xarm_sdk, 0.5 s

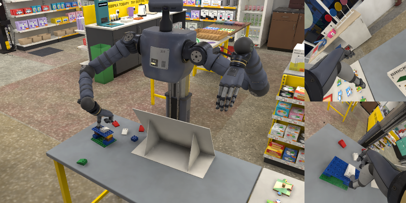R 387 -204 102, -1 0 -100, -99 12 1, 34, tips 15 13 110, 15 81 111, 6 44 73, -10 40 63, -22 40 57. L 381 477 443, 0 0 -100, -100 0 0, 96, tips 15 12 123, 21 -106 124, 4 -106 125, -13 -107 122, -28 -104 102. Base. Camera 1286 760 907, -73 -51 -45, -56 83 -2
right.set_servo_cartesian([387.4, -204.3, 101.8, 179.2, -0.2, -97.0])
right.set_gripper_position(300)
right.move_thumb(15.1, 13.3, 110.3)
right.move_index(15.2, 80.7, 110.7)
right.move_middle(6.2, 43.6, 73.0)
right.move_ring(-10.3, 40.3, 62.7)
right.move_little(-21.8, 39.8, 57.0)
left.set_servo_cartesian([381.3, 476.7, 443.2, 180.0, 0.0, -90.0])
left.set_gripper_position(850)
left.move_thumb(15.0, 12.0, 123.1)
left.move_index(21.1, -105.7, 124.2)
left.move_middle(4.0, -106.2, 125.3)
left.move_ring(-12.6, -106.9, 121.5)
left.move_little(-28.2, -104.4, 102.2)
base.move(0.0, 0.0, 0.0)

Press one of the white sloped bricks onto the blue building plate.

right.set_servo_cartesian([379.2, -203.6, 81.6, 178.1, -0.1, -97.0])
right.set_gripper_position(302)
right.move_thumb(15.1, 12.9, 110.5)
right.move_index(15.1, 80.5, 110.8)
right.move_middle(6.2, 43.8, 74.2)
right.move_ring(-10.3, 40.2, 65.5)
right.move_little(-21.2, 38.9, 59.0)
left.set_servo_cartesian([381.0, 476.5, 443.1, 180.0, 0.0, -90.0])
